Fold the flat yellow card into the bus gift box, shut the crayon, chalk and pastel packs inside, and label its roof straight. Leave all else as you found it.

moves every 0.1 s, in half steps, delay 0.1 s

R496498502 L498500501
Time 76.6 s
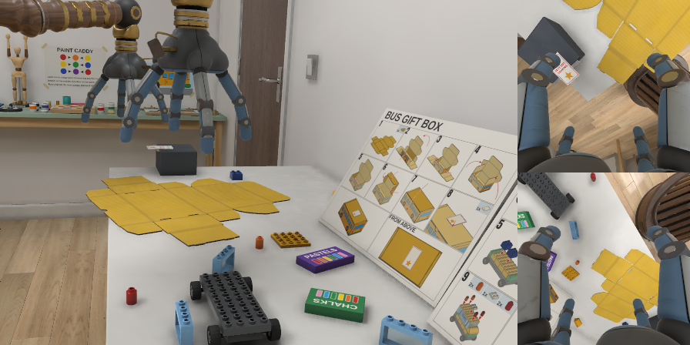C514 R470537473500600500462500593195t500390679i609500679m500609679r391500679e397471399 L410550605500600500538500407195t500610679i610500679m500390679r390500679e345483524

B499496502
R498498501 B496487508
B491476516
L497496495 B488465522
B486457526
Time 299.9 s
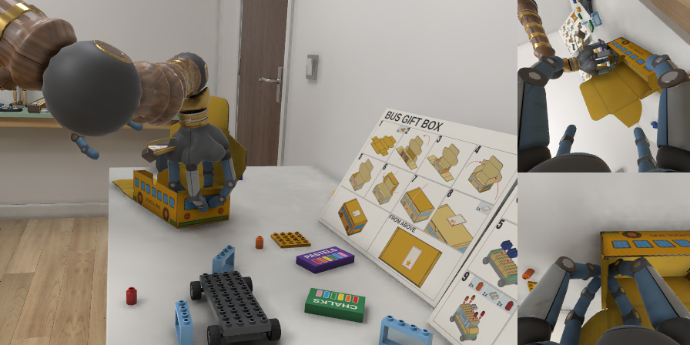C514 R475581511514598516515482597012t500482673i518499673m501514673r483499672e450513396 L416540547587530461459588476188t500606679i603500679m500398679r390500678e255542592

L521494449504476495500t500495503i486500503m500513503r510500505
L533502447504478495500t500500501i498500501m500502501r504500501e542556417
Rr507509496 L539506446504478495500t500493501i494500501m500506501r513500502e548538445
Ri497498498m493490494 L545506443504478495500t500491501i490500502m500510502r516500502e558538443
L554508436504476495500t500502498i506500498m500494498r495500498e572540435
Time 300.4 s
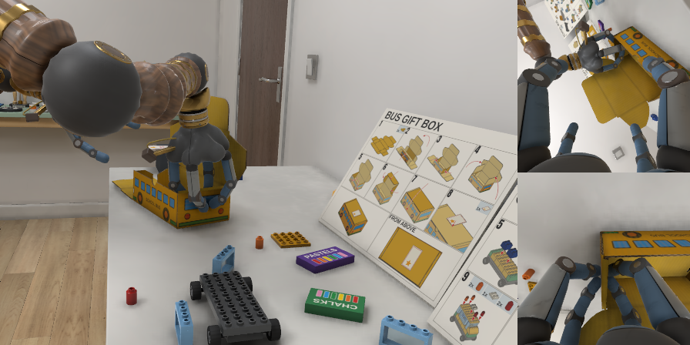C514 R475581511514598516515482597012t500482673i517499673m502514673r483499672e450513397 L424539534595526483470591471178t500602680i596500681m500404681r401500681e262559566

L564510433504476495500t500505498m500490498r491500497e586538439
Rt500505497 L575510432502480495500t500506498r489500497e598532442
Ri497497499 L582510437502484495500e601526438
L581510453503488496500e593518440
L577508471502492499500e578510441
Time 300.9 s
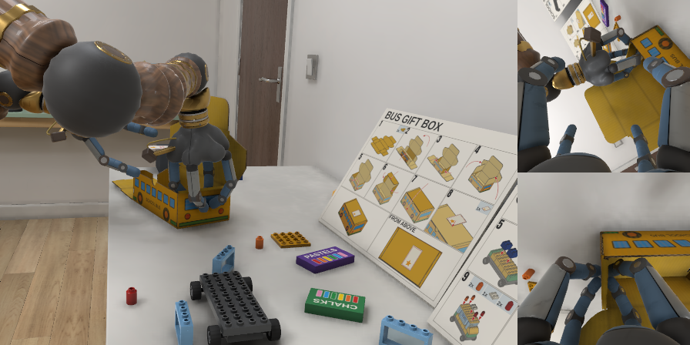C514 R475581511514598516515482597012t500482673i517499673m501514673r483499672e450513397 L444542516598521503481593469185t500603679i602500679m500398679r398500679e286569549

L571508485e562506438
L564506493e549504434
Ri497498498 L549506499e536502439
L534504500
L517500502
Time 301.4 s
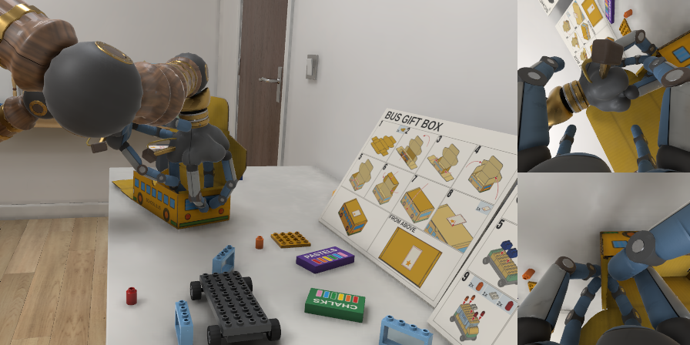C514 R475581511514598516515482597012t500482673i517499673m501514673r483499672e450513397 L463544511598521506482593469186t500603679i602500679m500398679r398500679e302570531

L505500504
hold
hold
hold
Rm492489494r507509496
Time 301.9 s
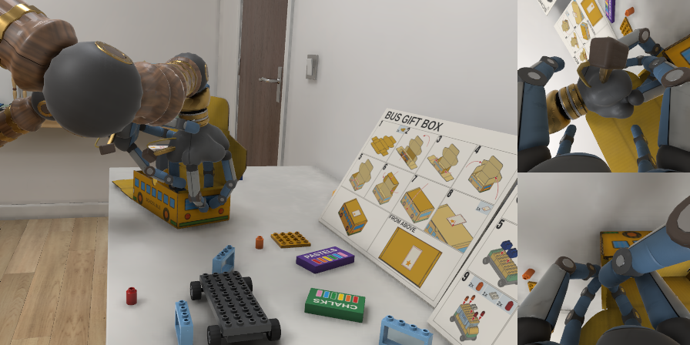C514 R475581511514598516515482597012t500482673i517499673m501514673r483499672e450513397 L466544511598521506482593469186t500603679i602500679m500398679r397500679e303570528

hold
hold
L496498502
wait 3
L499504503
L500510504
L497514504
Rr507510496 L496518502
L496520502
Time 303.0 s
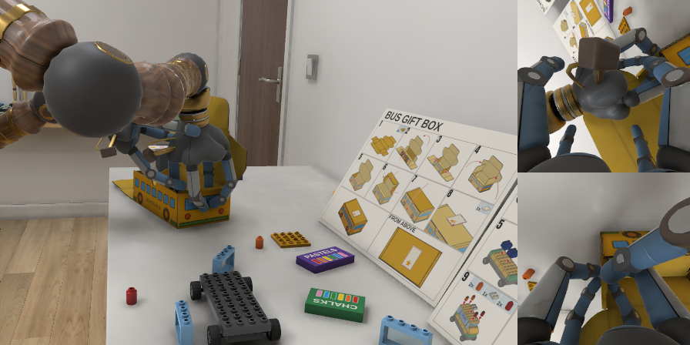C514 R475581511514598516515482597012t500482673i517499673m501514673r483499672e450513397 L466546512598520506482593469186t500603679i602500679m500398679r397500679e303570529

Ri497498499r507510495 L496522502
L498524501t500506499
Rm492488493 L498526501t500511498
Rt500507496i494498497m492485491r510509494 L498528501t500516497
Rt500509494i491498494m492482488r513509491 L501528502t500521495
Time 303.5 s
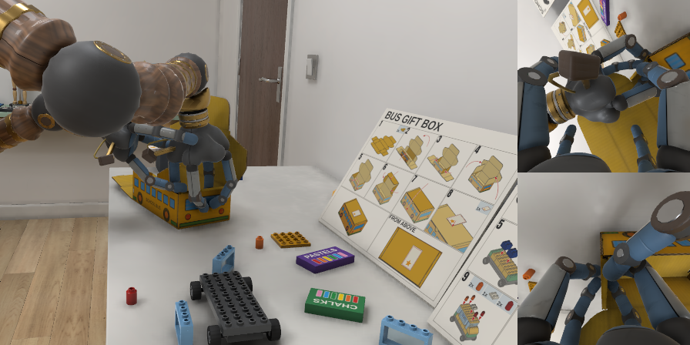C514 R475581511514598516515482597013t500482673i517500673m501515674r483500672e450513397 L465550512598521505482593468171t500589682i602500679m500398679r397500679e301570533

Rt500510494i489498493m492481487r514509491 L501530502t500527494
Rt500509494 L502530504t500532493
Rm491480487 L504528503t500537491
Lt500542489
Rm491480486 Lt500546487
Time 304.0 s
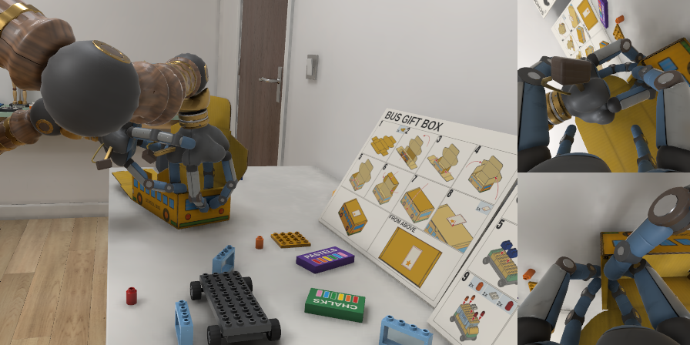C514 R475582511514598516515482597011t500483672i517500673m502514674r483500672e450513397 L464552511598521505482592467164t500581682i602500679m500398679r397500679e301570535

Lt500550485
Lt500552483
Lt500553481
Lt500553480
Rt500506497i492498496m493484490r511507494
Rt500502499i497499499m497494497r504502498
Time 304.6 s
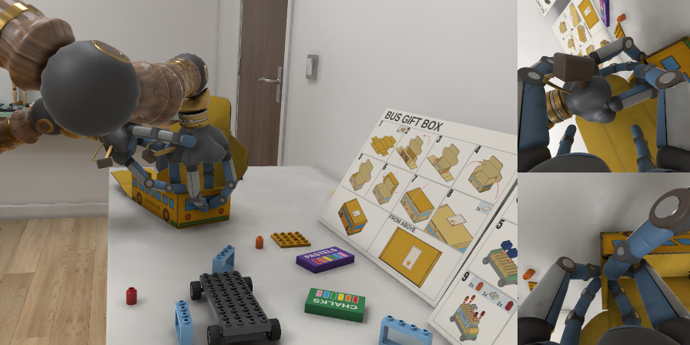C514 R475582511514598516515482597011t500483672i517500673m502514674r483500672e450513397 L465552512598520505483592466168t500585682i602500679m500398679r397500679e301570535

Rt500499500i501500500m500501500r499500500 Lt500551481
Rt500499500i501500500r498500500 Lt500552481
Rt500498499i502500499m499502499r497501500
Rt500498500i502500500m499502500
Rt500497500i504500500m499504500r496501501
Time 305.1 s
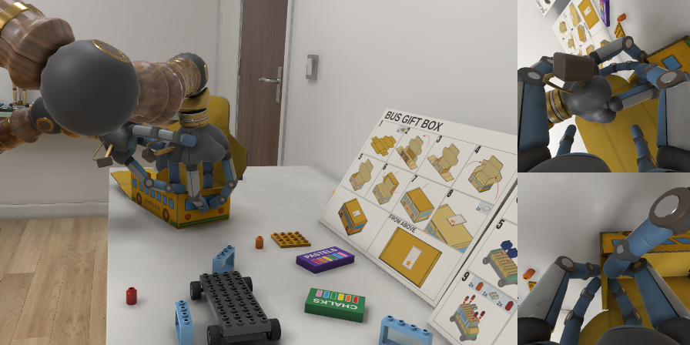C514 R475581511514598516515482597015t500481673i519500674m503516674r481499672e450513397 L465551512598520505483592466170t500587681i602500679m500398679r397500679e301570535

Rt500497500i503500500 Lt500552480
R498498501r497501500
Rm500501500r499500500 Lt500552480
hold
Rr501500500
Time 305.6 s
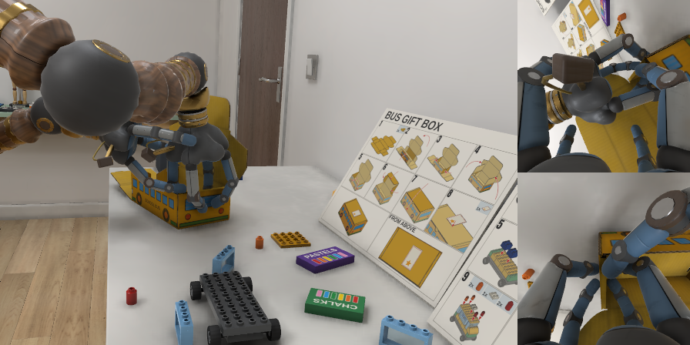C514 R475581511514598516515482597023t500477673i522500673m502520674r477500672e450513397 L465551512598520505483592466170t500587681i602500679m500398679r397500679e301570534

R500498500 Lt500553480
Rt500501500
Lt500553479
hold
Rt500501499
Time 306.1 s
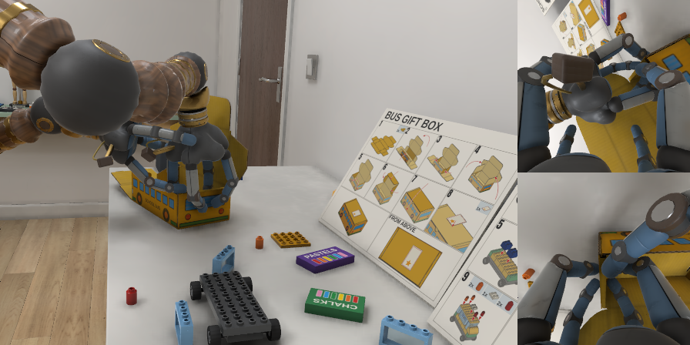C514 R475581511514598516515482597023t500477673i522500673m502520674r477500673e450513397 L464551512598520505483592466171t500589682i602500679m500398679r397500679e301570535

hold
Rt500502499
Rt500496502i506500502m499507502r495500501
R500498500t500484504i515500504m499518503r483500504
Rt500477506i517500505m499520504r480500505
R500498500t500484504i514500503r486500504
R500498500t500494502i508500502m499509502
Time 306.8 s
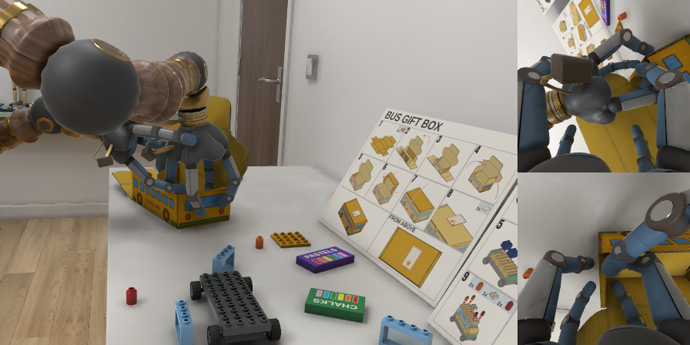C514 R475581511514598516515482597057t500459677i536500677m501536677r462500677e450513397 L465551512598520505483593466172t500589682i602500679m500398679r397500679e301570534

Ri505500501
Rr499500501
Rr499500501
Rr499500501
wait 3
R502500499
hold
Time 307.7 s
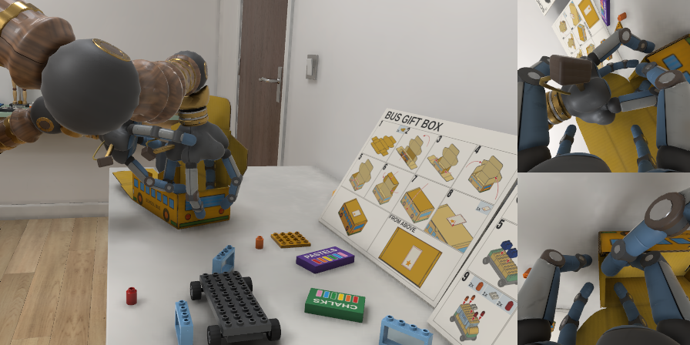C514 R475580511514598516515482597065t500457679i542500679m500542679r457500679e450513397 L465551512598520505483592466172t500589682i602500679m500398679r397500679e301570534

hold
hold
Rt500504500i496500500m500495500r505500500 L505514497
L506492499
Rt500504500i496500500m500495500r506500500 L504474495
Rt500504500i496500500m500495500r506500500 L493468495
